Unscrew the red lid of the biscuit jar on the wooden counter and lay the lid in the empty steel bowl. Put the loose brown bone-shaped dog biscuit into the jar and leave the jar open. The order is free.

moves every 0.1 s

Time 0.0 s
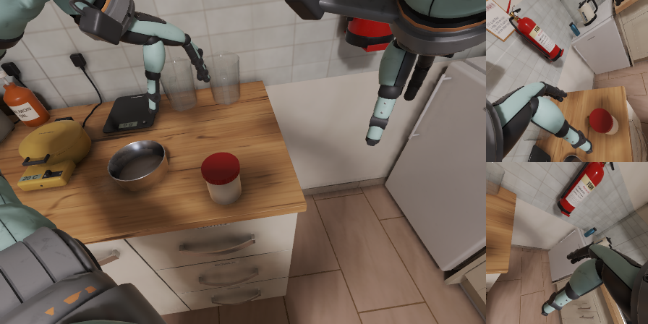C547 R538542303500600500563500578081t513490603i518589604m503590605e582497238 L474545329500600500438500422080t513510603i518411604m503411605e395538308

R500499498 L500498498
Lt500501500i500498500
Lt500507497i500492496m500495498
Lt500513493i500486493m500489494
Lt499516489i500482487m500483488
Lt499514489m500487490
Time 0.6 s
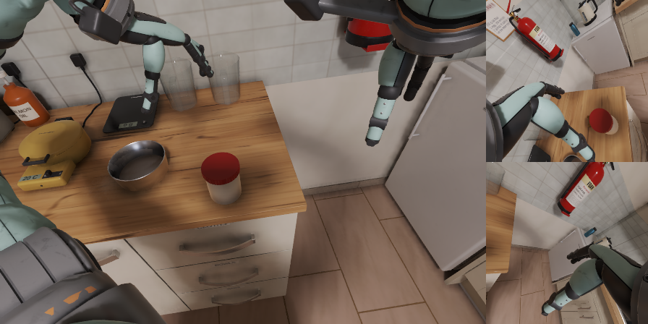C547 R537542303500600500563500578081t513490603i518589604m503590605e582497238 L474545329500600500438500422080t512522597i518399598m503400599e395538308

Lt499509492i500491492m500491493
Li500495496m500494496
Lt501502498m500496497
Li500499499
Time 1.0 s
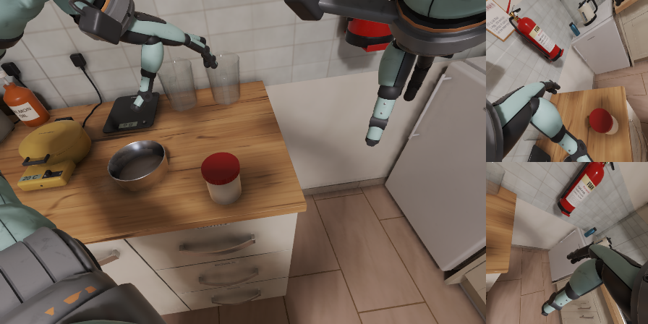C547 R537542303500600500563500578081t513490603i518589604m503590605e582497238 L474545329500600500438500422080t512531589i518390590m503390592e395538308

Rt500499500i500502500
Rt500493497i500508496m500505498
Rt499487493i500515491m500512493
Rt500483489i500517489m500514491
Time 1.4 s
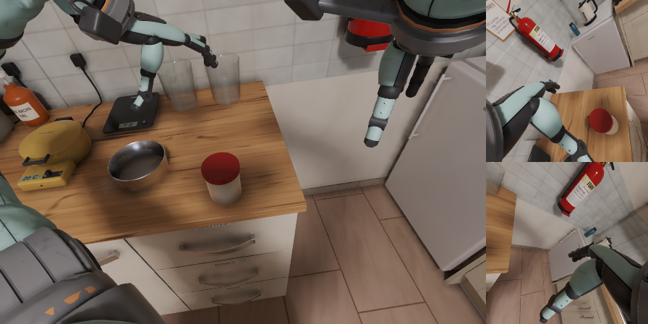C547 R537542303500600500563500578081t512480599i518597601m503597601e582497238 L474545329500600500438500422080t513531589i518390590m503389591e395538308

Rt499486489i500516488m500513490
Rt499491492i500509492m500511491
Ri500505493
Rt500498498i500503497
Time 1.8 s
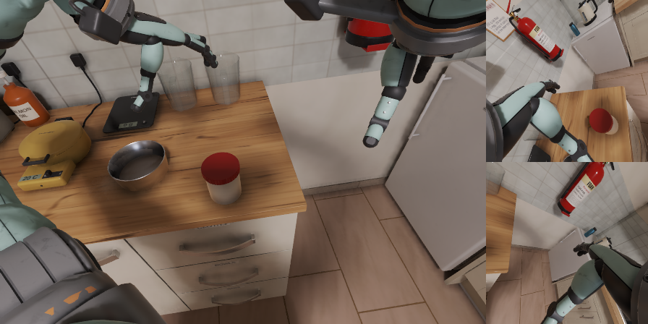C547 R537542303500600500563500578081t511469590i518609591m503610591e582497238 L474545329500600500438500422080t513531589i518390590m503389591e395538308

Rt502500499i500499500m500500501 Li500502501m500501500
R499505501502499503500t501505505i500492507m500493506 L502504501500507500500t500495505i500507506m500506505
R498515506504497508500t501510508i500494504m500489508 L504513505500518500500t500490509i500512509m500512509
R496529513506494514500i500494504m500494504 L505519508501526500500i500502501m500501500
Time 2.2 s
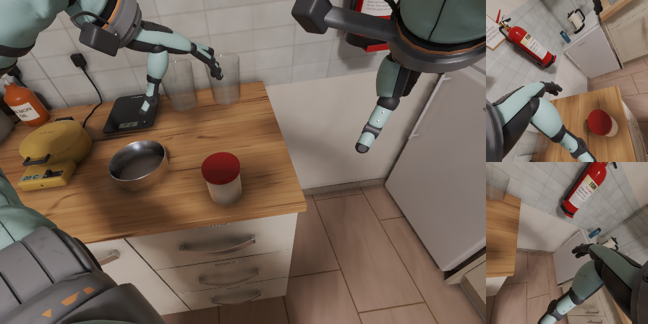C547 R537547306492600504560502580081t513475595i518603595m503603597e585501239 L475550331500600500424499435080t513525595i518398596m503397597e395541309

R493540519508492519500t500503502i500495503m500495503 L505522509500530500500t500487507i500508504m500504501
R489546521509491522500t500498499i500496503 L505524510500531500500t500502498i500504502m500504503
R485548521510490524500t500499499 L505524509501531500500t500502498i500503503m500503504
R481548522511490525500t500501501e518580510 L504524507501532500500t500503498i500501501m500503503
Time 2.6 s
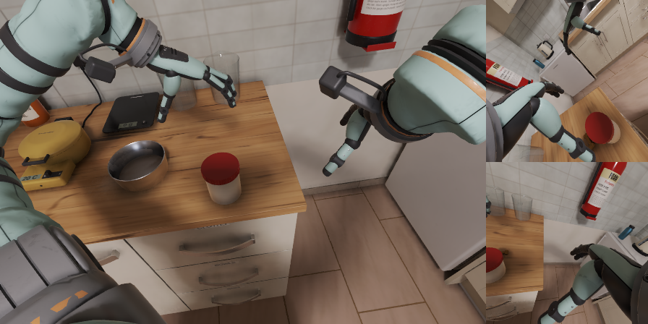C547 R530568316459590513546508589081t513476596i518599598m503600599e597526244 L477561335499600500403499477080t513522597i518401598m503399599e395552310

R478547522511490525500t500502502i500501500m500501500e511585506 L504524506500532500500t500498502m500502502e509519510
R476546523511490525500t500508504i500494503m500496502 L504525505500532500500t500492504i500507503m500504502
R475546524511491525500t500501500i500499500m500500501 L503526505500532500500t501478507i499516505m500509502
R473544523511491525500t500501500i500501500 L502525505501532500500t500499500i500498499m500501500
